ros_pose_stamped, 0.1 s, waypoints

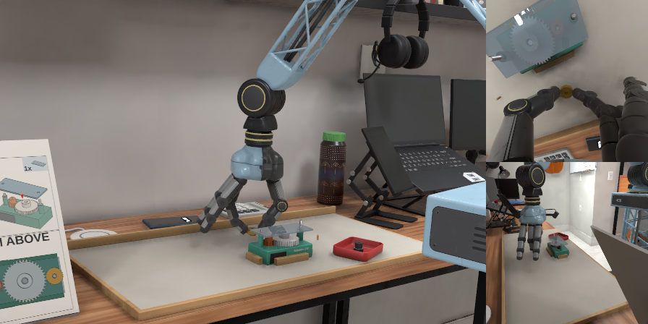R 712 -33 62, 2 1 -100, 61 79 2, 20, tips 0 -24 176, 30 107 170, 0 20 177, -30 109 170. Base. Camera -203 962 422, 68 -71 -16, -72 -70 5
pose: {position: {x: 0.7122, y: -0.0328, z: 0.0617}, orientation: {x: 0.322, y: 0.947, z: 0.007, w: 0.006}}
gripper: {position: 0.0202}
thumb: {thumb_x: 0.0000, thumb_y: -0.0238, thumb_z: 0.1756}
index: {index_x: 0.0303, index_y: 0.1074, index_z: 0.1703}
middle: {middle_x: 0.0000, middle_y: 0.0197, middle_z: 0.1774}
ring: {ring_x: -0.0303, ring_y: 0.1089, ring_z: 0.1697}
base: {forward: 0.0000, left: 0.0000, turn_left: 0.000}

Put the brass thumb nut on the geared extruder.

pose: {position: {x: 0.7083, y: -0.0392, z: 0.0720}, orientation: {x: 0.270, y: 0.963, z: 0.007, w: 0.005}}
gripper: {position: 0.0055}
thumb: {thumb_x: 0.0000, thumb_y: -0.0153, thumb_z: 0.1728}
index: {index_x: 0.0303, index_y: 0.1050, index_z: 0.1718}
middle: {middle_x: 0.0000, middle_y: 0.0079, middle_z: 0.1730}
ring: {ring_x: -0.0303, ring_y: 0.1086, ring_z: 0.1699}
base: {forward: -0.0003, left: 0.0000, turn_left: 0.000}
